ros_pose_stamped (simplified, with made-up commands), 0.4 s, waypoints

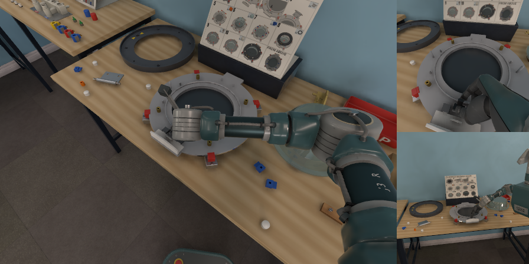R 510 135 898, 12 58 -81, 81 -53 -26, 0, tips 15 35 124, 16 56 126, 7 45 63, -10 42 56, -22 41 51. Base. Camera 125 8 1440, 56 7 -82, 13 -99 0
pose: {position: {x: 0.5099, y: 0.1347, z: 0.8983}, orientation: {x: -0.854, y: -0.418, z: -0.191, w: 0.244}}
gripper: {position: 0.0001}
thumb: {thumb_x: 0.0148, thumb_y: 0.0351, thumb_z: 0.1242}
index: {index_x: 0.0160, index_y: 0.0555, index_z: 0.1257}
middle: {middle_x: 0.0065, middle_y: 0.0448, middle_z: 0.0632}
ring: {ring_x: -0.0104, ring_y: 0.0422, ring_z: 0.0559}
little: {little_x: -0.0219, little_y: 0.0412, little_z: 0.0511}
base: {forward: 0.0000, left: 0.0000, turn_left: 0.000}

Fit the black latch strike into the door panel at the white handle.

pose: {position: {x: 0.5101, y: 0.1397, z: 0.8947}, orientation: {x: -0.855, y: -0.415, z: -0.191, w: 0.245}}
gripper: {position: 0.0000}
thumb: {thumb_x: 0.0159, thumb_y: 0.0433, thumb_z: 0.1220}
index: {index_x: 0.0172, index_y: 0.0473, index_z: 0.1230}
middle: {middle_x: 0.0065, middle_y: 0.0441, middle_z: 0.0637}
ring: {ring_x: -0.0106, ring_y: 0.0424, ring_z: 0.0558}
little: {little_x: -0.0213, little_y: 0.0408, little_z: 0.0513}
base: {forward: 0.0001, left: -0.0001, turn_left: 0.000}
